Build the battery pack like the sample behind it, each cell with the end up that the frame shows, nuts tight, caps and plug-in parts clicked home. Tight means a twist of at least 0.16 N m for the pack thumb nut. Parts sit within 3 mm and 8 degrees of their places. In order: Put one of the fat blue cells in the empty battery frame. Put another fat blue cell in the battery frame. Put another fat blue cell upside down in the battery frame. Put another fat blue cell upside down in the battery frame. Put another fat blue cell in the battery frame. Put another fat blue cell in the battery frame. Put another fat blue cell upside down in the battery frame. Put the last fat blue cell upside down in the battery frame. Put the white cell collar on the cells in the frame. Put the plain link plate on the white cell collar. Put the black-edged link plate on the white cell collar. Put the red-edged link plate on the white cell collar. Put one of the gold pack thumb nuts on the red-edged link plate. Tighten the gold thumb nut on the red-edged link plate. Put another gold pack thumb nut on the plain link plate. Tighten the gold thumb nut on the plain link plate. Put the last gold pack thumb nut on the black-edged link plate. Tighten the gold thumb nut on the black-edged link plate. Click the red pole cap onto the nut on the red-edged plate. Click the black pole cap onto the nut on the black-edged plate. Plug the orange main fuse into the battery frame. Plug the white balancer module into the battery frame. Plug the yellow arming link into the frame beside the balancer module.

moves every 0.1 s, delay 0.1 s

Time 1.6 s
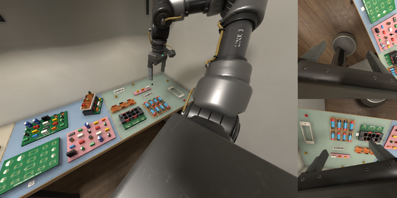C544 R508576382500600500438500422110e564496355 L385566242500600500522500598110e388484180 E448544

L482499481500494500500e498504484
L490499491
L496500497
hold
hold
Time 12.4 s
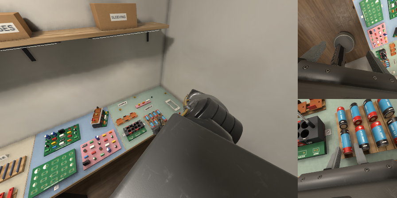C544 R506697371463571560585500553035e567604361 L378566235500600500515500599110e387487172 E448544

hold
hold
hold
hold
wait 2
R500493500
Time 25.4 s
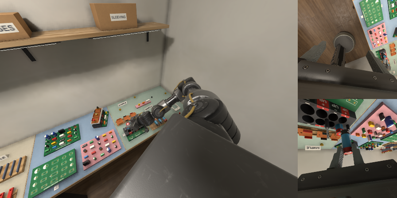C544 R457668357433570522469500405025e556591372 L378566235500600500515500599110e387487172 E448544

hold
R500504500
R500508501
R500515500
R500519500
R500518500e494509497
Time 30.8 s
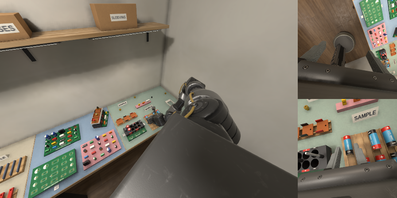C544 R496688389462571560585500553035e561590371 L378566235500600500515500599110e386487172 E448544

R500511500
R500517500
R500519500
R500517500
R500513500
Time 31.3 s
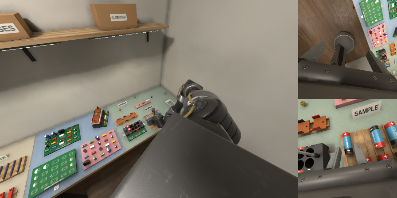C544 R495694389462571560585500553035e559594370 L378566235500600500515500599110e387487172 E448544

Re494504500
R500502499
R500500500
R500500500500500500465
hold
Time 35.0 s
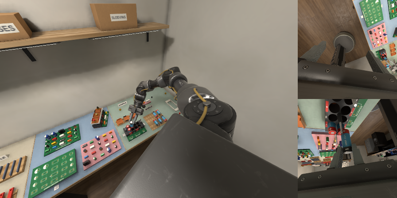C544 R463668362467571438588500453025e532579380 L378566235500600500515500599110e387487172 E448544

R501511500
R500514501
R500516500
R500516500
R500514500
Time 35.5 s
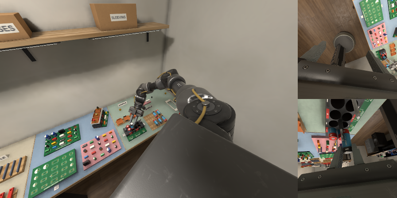C544 R463674362467571438588500453025e529582379 L378566235500600500515500599110e387487172 E448544

R500510500
R500509500
R500510500
R500513500
R500516500
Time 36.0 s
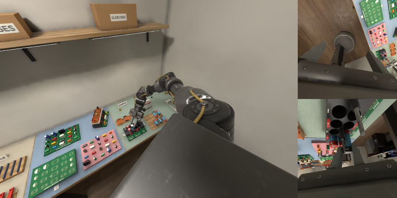C544 R463680362467571438588500453025e526586378 L378566235500600500515500599110e386487172 E448544

R501515500
R501511500
R500506500
hold
hold
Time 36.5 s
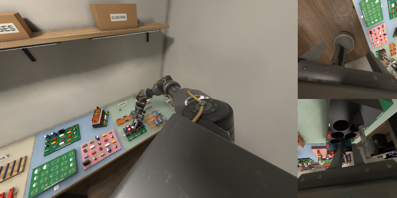C544 R463687362467571438588500453025e523591376 L378566235500600500515500599110e387487172 E448544

hold
R500500500500500500510
R500500500500500500504
hold
hold
R501496500
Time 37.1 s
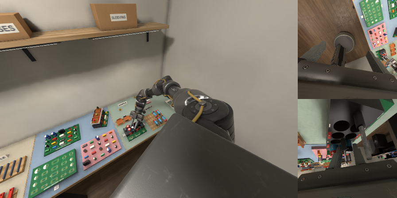C544 R463687362467571438588500453029e523591376 L378566235500600500515500599110e387487172 E448544

R500490500
R500479500
R500466500
R506462502505499505500
R517468504515497514500
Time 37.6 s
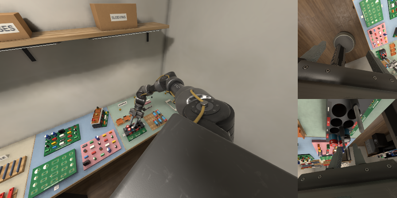C544 R463676362466571439588501453029e528585378 L378566235500600500515500599110e387487172 E448544

R527478506524496521500e573475500
R531486508529496525500e576478492
R533494509532495524506
R534499510535494520500
R534504510537493515500
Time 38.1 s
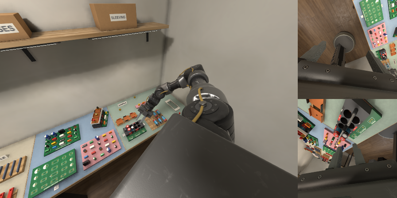C544 R477668366442576472581552474030e561574376 L378566235500600500515500599110e386487172 E448544

R535509510540494509500
R536514510540494502500
R538517511540494496500
R539521510539493490500
R540525510538494485500
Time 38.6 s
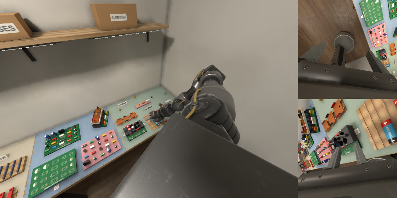C544 R496674372438576519578557527035e578572369 L378566235500600500515500599110e386487172 E448544

R539527509535494481500
R536526509532495479500e485538496
R529521506525497482500
R520515504517498487500
R510509502509499493500
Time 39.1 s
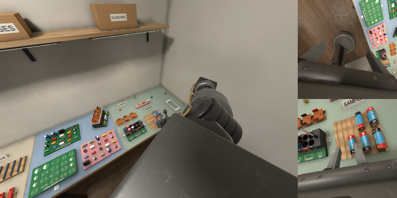C544 R515686376459572556585507553035e574586367 L378566235500600500515500599110e387487172 E448544

R503504501504500497500
R500501500
hold
hold
hold
R499506500
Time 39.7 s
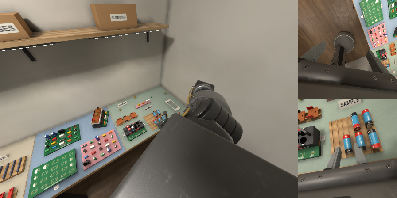C544 R517688376462571560585500553035e573591366 L378566235500600500515500599110e387487172 E448544

R499512500
R499517500
R499519500
R500517500
R500513499
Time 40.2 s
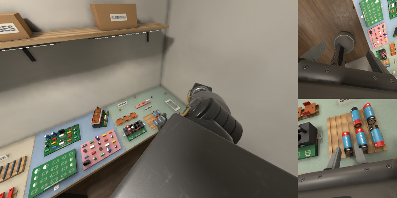C544 R516694376462571560585500553035e570596365 L378566235500600500515500599110e386487172 E448544

R500507499
hold
R500500500
R500500500500500500465
hold
hold
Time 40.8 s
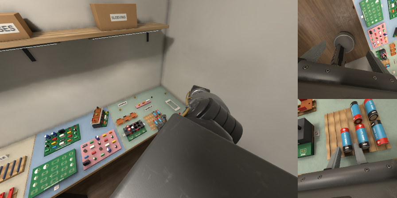C544 R516698376462571560585500553035e569598364 L378566235500600500515500599110e387487172 E448544

hold
hold
hold
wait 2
R500493500
R499484500500501501500
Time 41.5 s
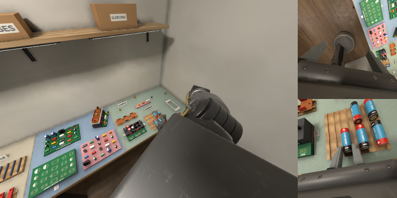C544 R516698376462571560585500553025e569598364 L378566235500600500515500599110e387487172 E448544

R496471500498504504500
R491461499494508508500
R482459497488516516500e508474508
R474463496483522523500
R470467496481526526500
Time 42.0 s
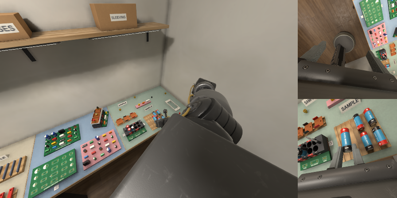C544 R511681375460572557591521537025e573588367 L378566235500600500515500599110e386487172 E448544

R470469496480527526500
R470472496480527525500
R470474496479527525500
R470478495478526525500
R470481495477527525500
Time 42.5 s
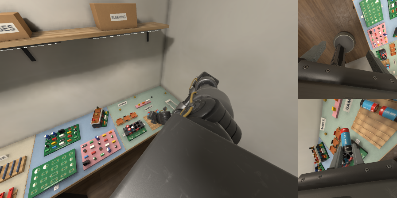C544 R495666373454572552574564478025e574581369 L378566235500600500515500599110e387487172 E448544

R471485495477526523500
R470487495476526523500e487495507
R470490496476527522500
R470492496475527521500
R471495495474527520500
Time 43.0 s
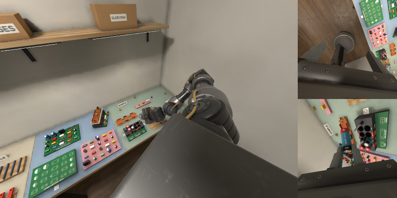C544 R479659371447572546521563425025e569579372 L378566235500600500515500599110e386487172 E448544

R470496495473527521500
R471499495474527520500
R471501495474527519500
R474503496476524517500
R479507497480519514500e483507503
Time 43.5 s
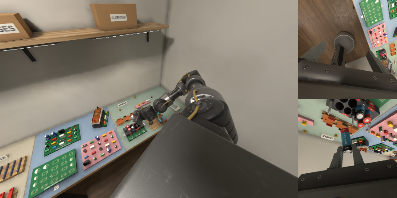C544 R464658368442571539463519409025e559582375 L378566235500600500515500599110e386487172 E448544

R487513498487512509500e488510500
R494517499494506504500e492512498
R499518500
R500515499
R501508499
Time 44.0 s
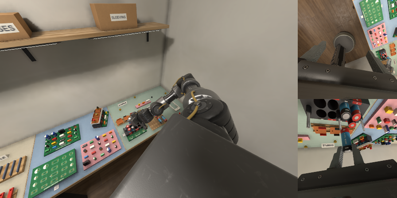C544 R459666368440571537449500414025e553587375 L378566235500600500515500599110e387487172 E448544

hold
R500500500
hold
R500500500500500501500
R500502500
R501506500
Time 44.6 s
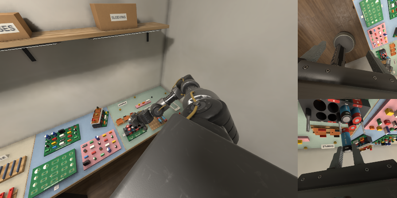C544 R459667368439570537449500414025e553588374 L378566235500600500515500599110e387487172 E448544

R501511500501500501500
R500515500
R500517500
R501516500
R501513499
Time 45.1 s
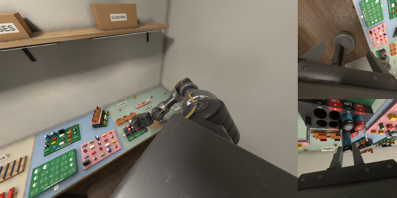C544 R459674368439570537449500414025e552593373 L378566235500600500515500599110e387487172 E448544

R500510500
R500510500
R500511499
R500512499
R500511500
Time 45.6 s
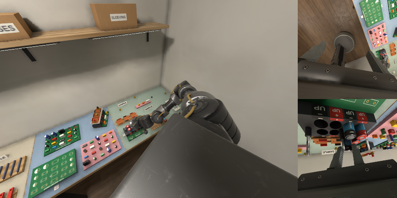C544 R459681368439570537449500414025e551597371 L378566235500600500515500599110e387487172 E448544

hold
R501502500
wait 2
R500500500500500500510
R500500500500500500504
Re497498502
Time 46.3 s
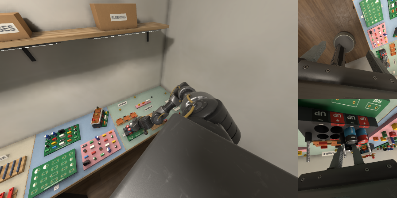C544 R459683368439570537449500414025e550598370 L378566235500600500515500599110e387487172 E448544

hold
hold
hold
R500498500
R500493500
